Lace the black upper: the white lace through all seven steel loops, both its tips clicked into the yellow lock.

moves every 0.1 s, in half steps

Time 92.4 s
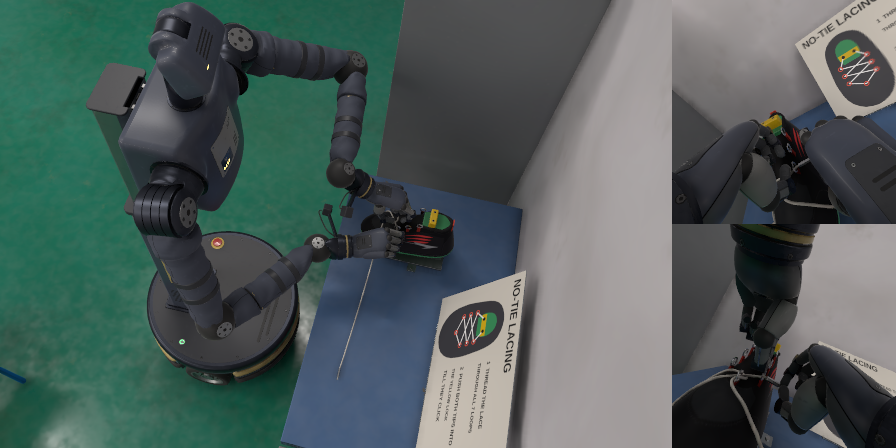C561 R557881450577561520563423489000t518538606i519551608m507545563r490543556l478542551e443869389 L555876460530594486405531509004t518467606i518438608m506456574r490459566l478461560e523830550

R500504478500500493500 L500510469499500494500e504508472
R501504479 L499510471
R500502481500502496500 L499508471499500497500
R500502478499502494500 L501508472499500494500
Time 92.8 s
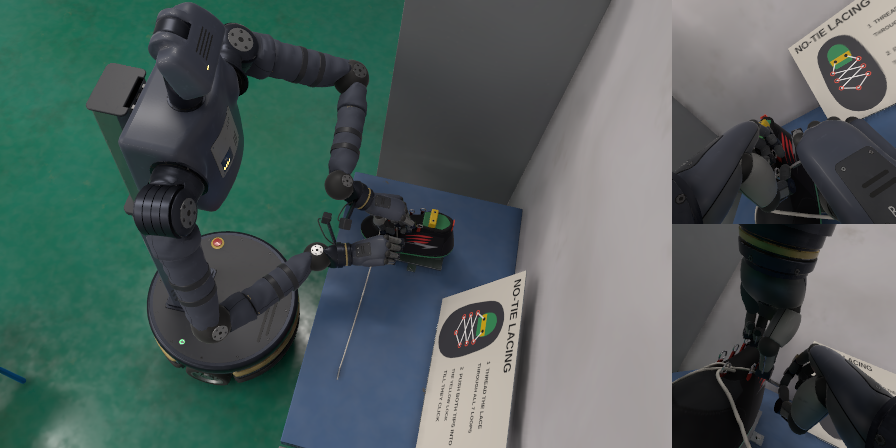C561 R557882445579557520560421489000t518538606i519551608m507545563r490543556l478542551e441869388 L556878454533593485406534508004t517467606i518438608m506456574r490460566l478461560e523832543

R500502478499500494500 L499510471499502494500
R500502478499500494500 L499510471499502494500
R500502481499500494500 L501508472
R500502486500500496500 L502510478499500497500
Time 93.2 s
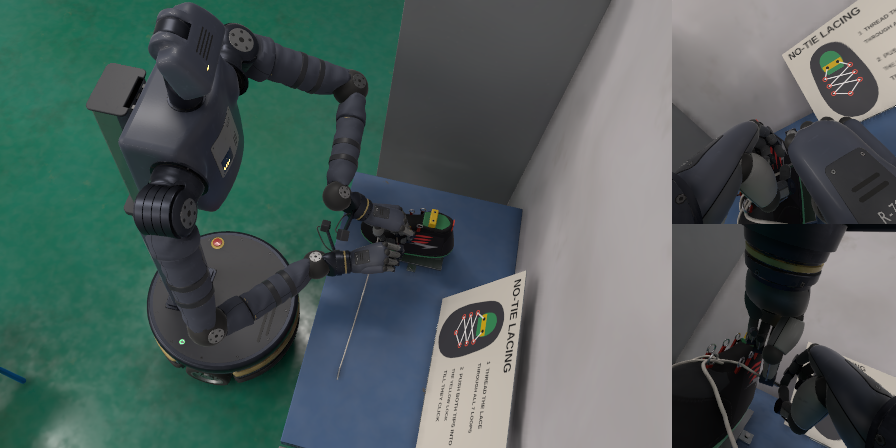C561 R557882441582555519557418490000t518538606i519551608m507545563r490543556l478542551e440869386 L556880448536592484408538509004t517467606i518438608m506456574r490460566l478461560e523835537

R501502491i502492494r500501500 L502512485
R500502496 L503512492
L503510499
hold
